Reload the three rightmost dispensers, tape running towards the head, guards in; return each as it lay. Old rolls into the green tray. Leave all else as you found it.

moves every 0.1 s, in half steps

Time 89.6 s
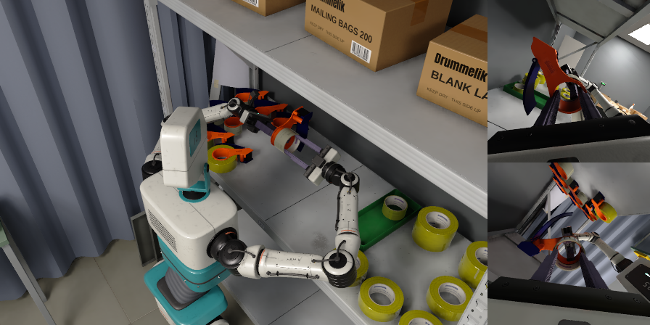C542 R529758563436500577437557448055e556769439 L524758569565501424438442447044e412788631

R536496477
L486496534498496498500
R537496479
R537496479
hold
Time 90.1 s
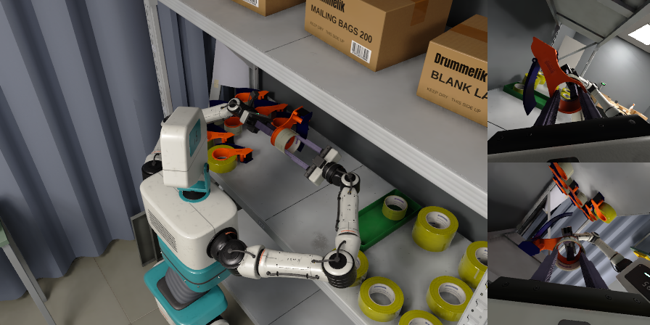C542 R529758563436500577437557447055e556769438 L524758569565500424438443447044e412788631

R536496477
hold
R535496479
R535496479
R535496479
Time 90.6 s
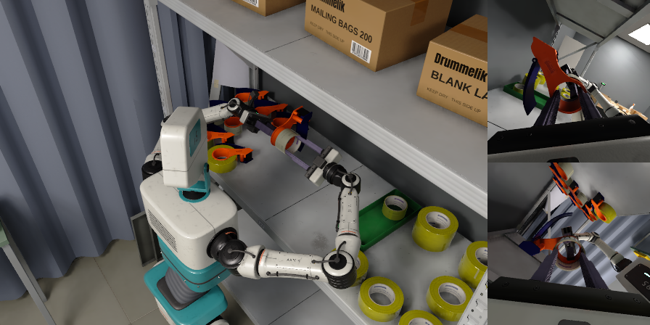C542 R530758562436500577437557447055e556769438 L524758569565500424438443447044e412788631

R535496479
hold
hold
hold
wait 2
R533496481
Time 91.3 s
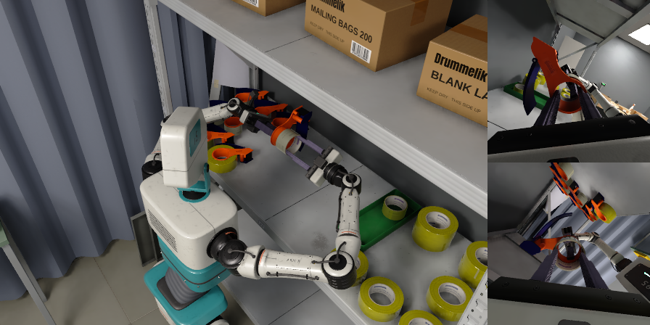C542 R530758562436500577437557448055e556769438 L524758569565500424438443447044e412788631

R533496479
R533496479
R534496477
R536496477
R536496477
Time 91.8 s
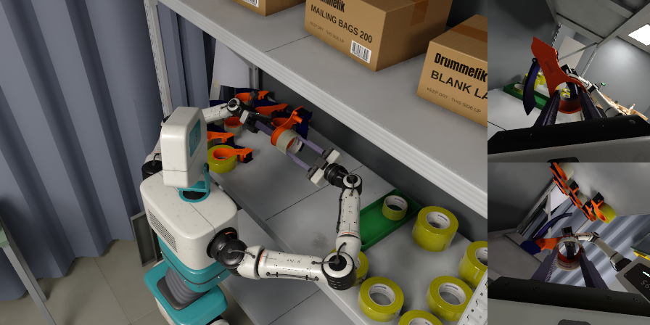C542 R531758561436500577437557447055e556769437 L524758569565500424438443447044e412788631

R536496477
R536496477
R536496477
R536496477
R536496477
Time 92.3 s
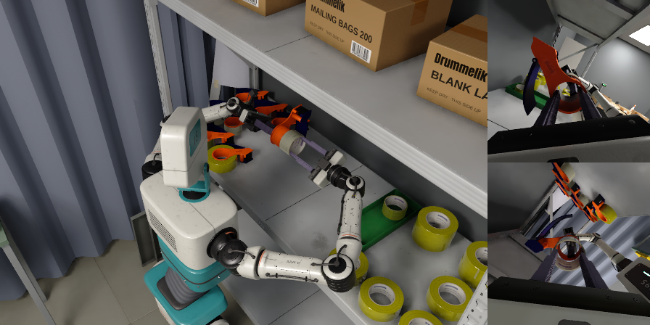C542 R535757559438499578435557449055e555770436 L523757572566499425438443446044e411788631

R518500483
R503500497
R502500498
hold
hold
hold
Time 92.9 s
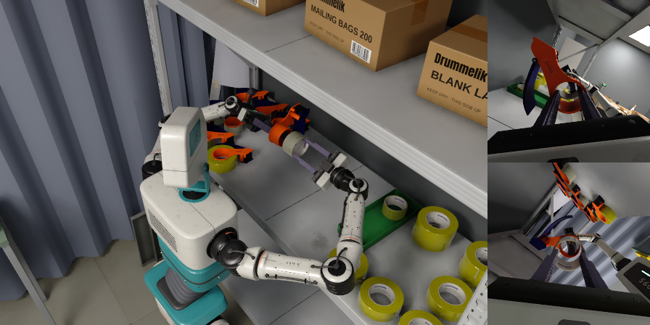C542 R536757557438499578435557449055e555770434 L522757573566499425438443446044e409789631

R500500500
hold
R502500498
R509504498497498495500 L499500496
R517510496492496492500 L499500494500502500500
R530520492485496486500 L500502492
R542530487478498479500 L500502490502502500500
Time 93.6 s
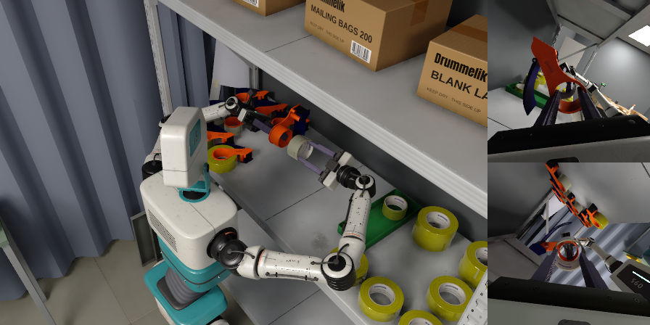C542 R541761556436511576442558443055e555768436 L522758572565500424438442447044e410789631

R549534482475500476500e496464518 L500502490502502500500
R553536483475500476500 L499500494500502500500
R555536483475500476500
R555538481473500476500 L500500500
R553538481473500474500
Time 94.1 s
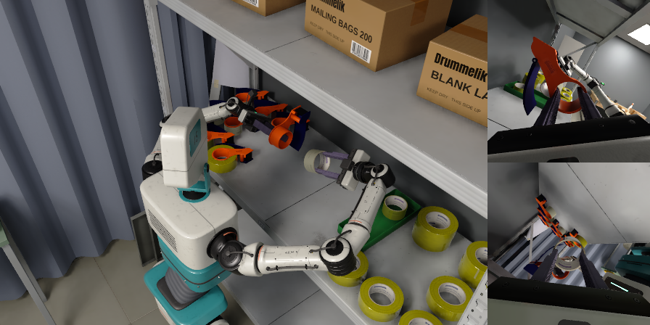C542 R556771551442543569455554429055e554760442 L522758570564500423438442447044e411789631

R553536481475500474500
R556536479475498474500
R556536479473500476500
R556536479473500476500e493470541
R556536479475500474500
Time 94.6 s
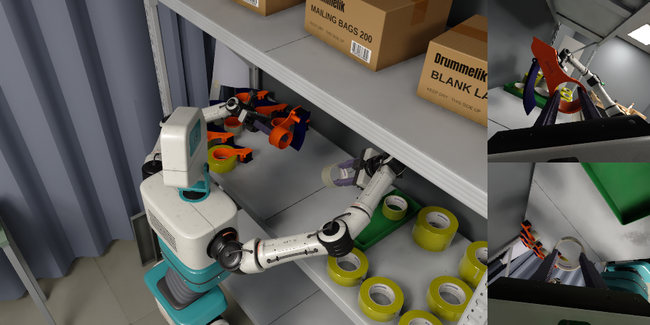C542 R572781545456571554468544416055e554753453 L522758570564500423438442447044e411789631

R556534479475500474500
R558534478473500474500
R558534478473500474500
R558534478473500476500
R558532478475500476500
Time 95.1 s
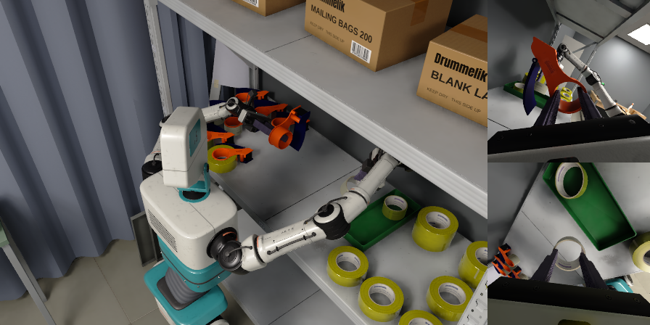C542 R588790539475591534476528407055e552749465 L522758570564500423438442447044e411789631

R558532478475498474500
R558530476473498474500
R558530476473500474500
R558530478475500474500
R556526479476500476500
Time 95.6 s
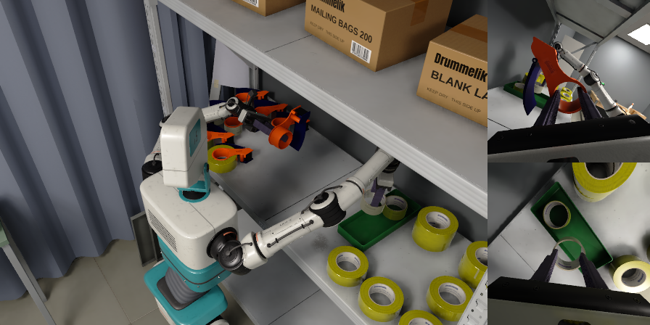C542 R604798533498599511482510402055e551749476 L522758570564500423438442447044e411788631

R543518483481500482500
R527512489488500487500
R513504495
R505502497498500498500
R500500500
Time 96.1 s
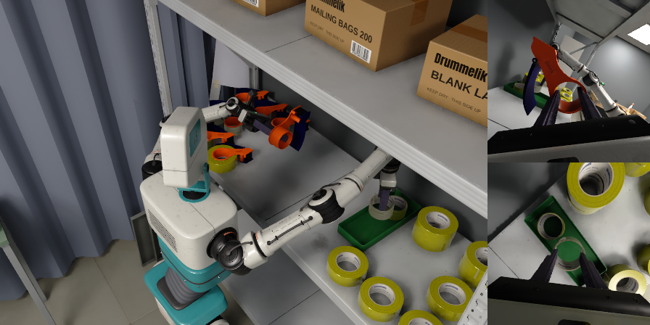C542 R609801530505600503483504402055e550751481 L522758570564500423438442447044e411788631

hold
hold
hold
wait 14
R498512500500500502500
R498528502497500503500
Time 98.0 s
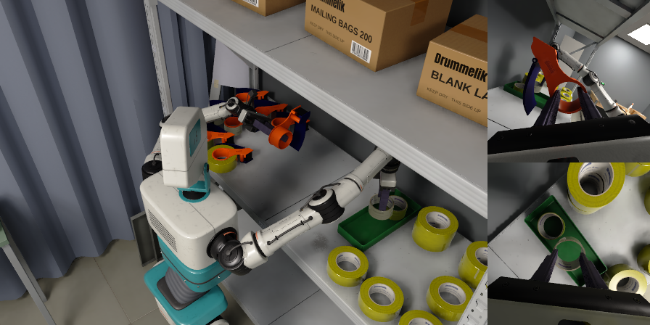C542 R609801531505600503483504402055e550751480 L522758570564500423437442447044e411789631

R500546502497500505500
R500558502497500505500
R500556500497500505500
R500546500
R500528500500500502500
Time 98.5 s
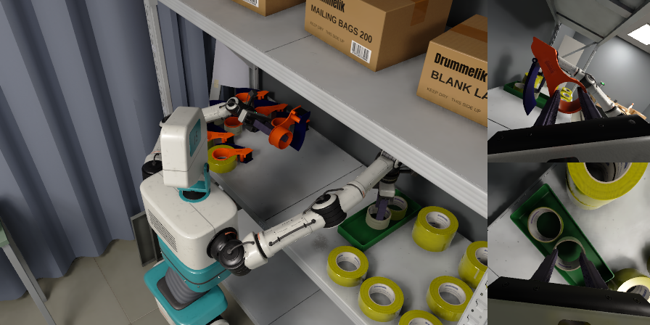C542 R609815531500600500483500401055e553757481 L522758570564500423438442447044e411789631

R500512500e507516497
R500504500
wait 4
R500500500
R500500500500500500490
R500500500500500500490
R500500502500500500490
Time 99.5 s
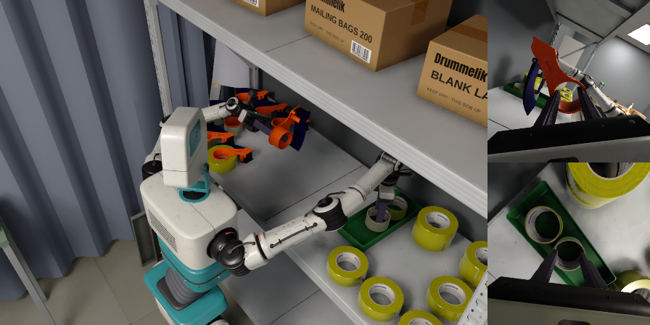C542 R609817531500600500483500402055e554759480 L522758570564500423438442447044e411789631

hold
hold
R500500500500500500485
hold
hold
hold
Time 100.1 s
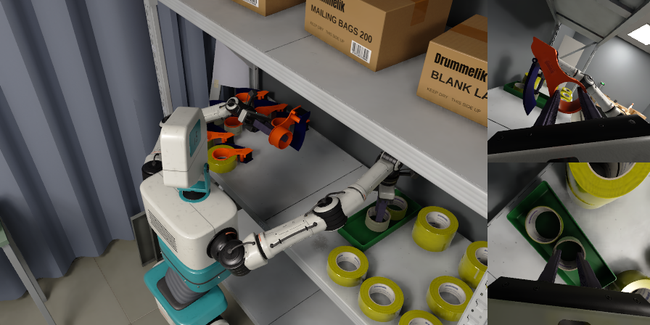C542 R609817531500600500483500402030e554759481 L522758570564500423438442447044e411789631

hold
R498494498
R498478498
R494462490
R480452471
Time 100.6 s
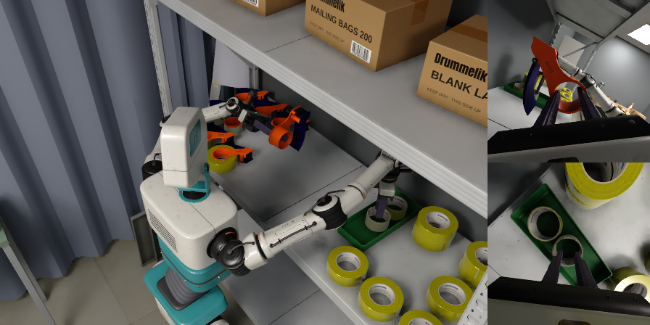C542 R608811529500600500483500401030e553757480 L522758571564500423438442447044e411789631

R465452445
R453462424
R445476416
R441488413e485486382
R441498412e481498387
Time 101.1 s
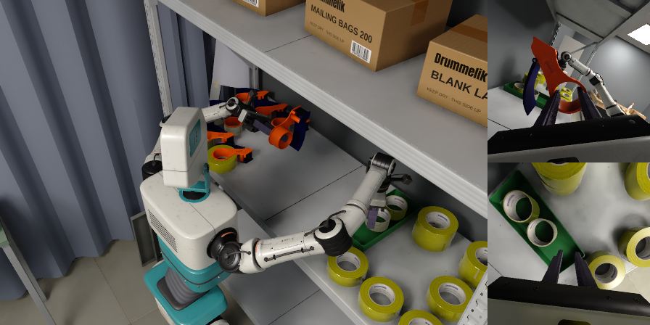C542 R594804508501600500483501401030e551749450 L522758570564500423437442447044e411789631

R441510412e481516391
R441516412e479530397
R443518412e476540405
R448516421
R458512440
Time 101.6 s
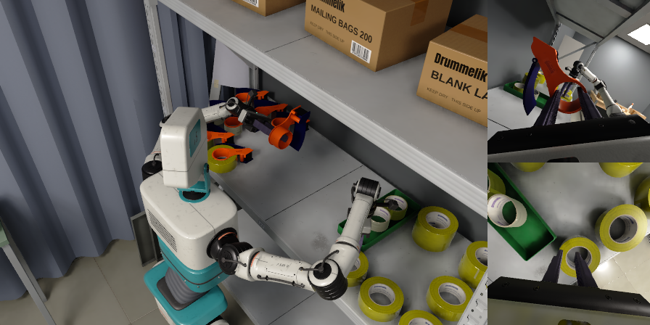C542 R579808486501600501483501402030e545758423 L522758570564500423437442447044e411789631

R474508460e493538466
R488504481e501524486
hold
hold
hold
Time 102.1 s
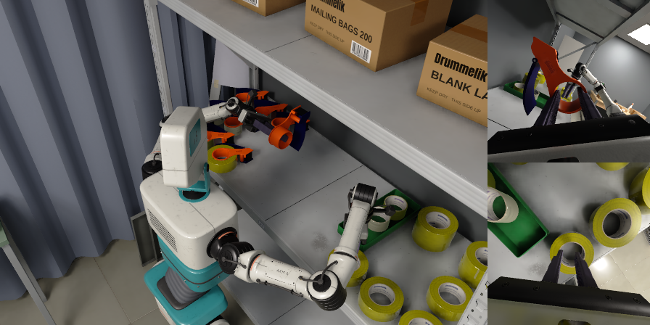C542 R577808482500600500483500402030e544763418 L522758570564500423438442447044e411788631

hold
hold
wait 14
R493512494
R488524491
R486536491
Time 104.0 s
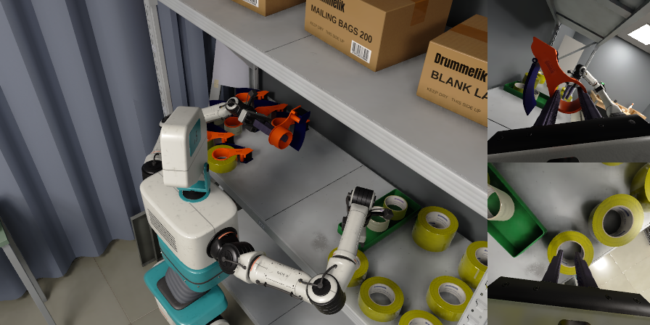C542 R575812481500600500483500402030e544765416 L522758570564500423438442447044e411788631

R485544493
R490536498
R498522500
R500510500
hold
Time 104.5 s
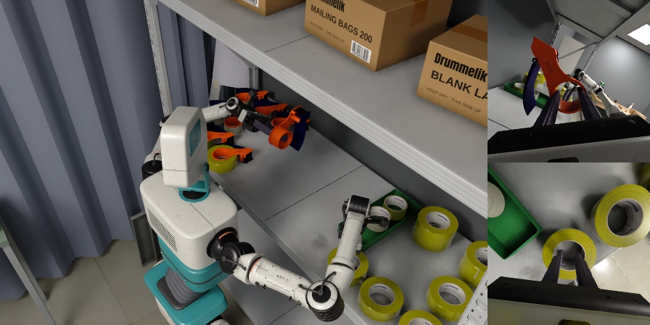C542 R573819480500600500483500402030e543769414 L522758570564500423438442447044e411788631

hold
R500500500
hold
R500500500500500500538
hold
R500502500
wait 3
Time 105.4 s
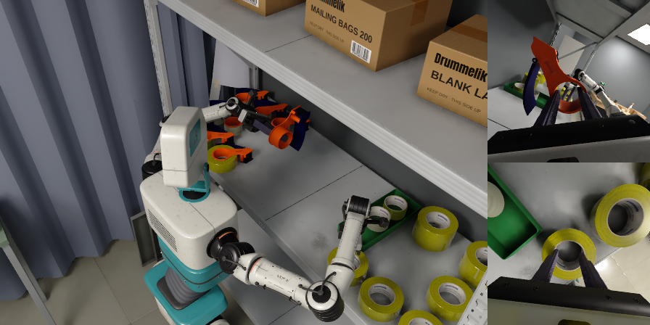C542 R573819480500600500483500402053e543769414 L522758570564500423438442447044e411788631

hold
R500492500
R500476500
R500450502502500500500
R497426505e499464514
R490422518507500506500
